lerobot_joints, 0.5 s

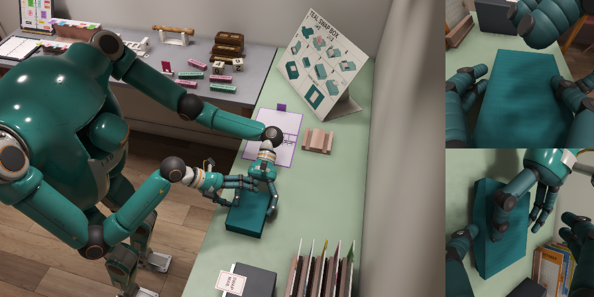R joints 36 7 -31 108 0 -77 33, 530 20 81, 72 29 -63, 63 10 77, 112, tips 0 -66 145, 12 63 147, -12 63 147. L joints 57 14 -5 44 84 -84 6, 572 13 46, -4 -91 -41, -100 1 7, 84, tips 0 51 146, 12 -50 147, -12 -50 147. Torso joints 474. Base. Camera 719 -611 989, -24 64 -73, 95 30 -5
{"right_j1.pos": 36.3, "right_j2.pos": 7.2, "right_j3.pos": -31.4, "right_j4.pos": 107.8, "right_j5.pos": 0.2, "right_j6.pos": -76.5, "right_j7.pos": 32.6, "right_grip.pos": 89, "right_thumb_x.pos": 0.0, "right_thumb_y.pos": -66.1, "right_thumb_z.pos": 145.3, "right_index_x.pos": 11.5, "right_index_y.pos": 62.9, "right_index_z.pos": 146.5, "right_middle_x.pos": -11.5, "right_middle_y.pos": 62.8, "right_middle_z.pos": 146.6, "left_j1.pos": 57.3, "left_j2.pos": 13.7, "left_j3.pos": -4.9, "left_j4.pos": 44.0, "left_j5.pos": 83.5, "left_j6.pos": -83.7, "left_j7.pos": 6.1, "left_grip.pos": 67, "left_thumb_x.pos": 0.0, "left_thumb_y.pos": 51.4, "left_thumb_z.pos": 145.5, "left_index_x.pos": 11.5, "left_index_y.pos": -50.4, "left_index_z.pos": 146.9, "left_middle_x.pos": -11.5, "left_middle_y.pos": -49.6, "left_middle_z.pos": 147.1, "t1.pos": 474.2, "forward.pos": 0.0, "left.pos": 0.0, "turn_left.pos": 0.0}

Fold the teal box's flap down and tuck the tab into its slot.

{"right_j1.pos": 36.8, "right_j2.pos": 7.4, "right_j3.pos": -31.0, "right_j4.pos": 106.6, "right_j5.pos": 0.3, "right_j6.pos": -74.9, "right_j7.pos": 32.3, "right_grip.pos": 77, "right_thumb_x.pos": 0.0, "right_thumb_y.pos": -61.1, "right_thumb_z.pos": 146.3, "right_index_x.pos": 11.5, "right_index_y.pos": 62.9, "right_index_z.pos": 146.5, "right_middle_x.pos": -11.5, "right_middle_y.pos": 63.3, "right_middle_z.pos": 146.3, "left_j1.pos": 56.4, "left_j2.pos": 13.7, "left_j3.pos": -4.9, "left_j4.pos": 45.5, "left_j5.pos": 83.5, "left_j6.pos": -83.9, "left_j7.pos": 7.1, "left_grip.pos": 66, "left_thumb_x.pos": 0.0, "left_thumb_y.pos": 52.2, "left_thumb_z.pos": 145.5, "left_index_x.pos": 11.5, "left_index_y.pos": -50.7, "left_index_z.pos": 146.9, "left_middle_x.pos": -11.5, "left_middle_y.pos": -46.2, "left_middle_z.pos": 146.8, "t1.pos": 474.1, "forward.pos": -0.1, "left.pos": 0.0, "turn_left.pos": 0.0}
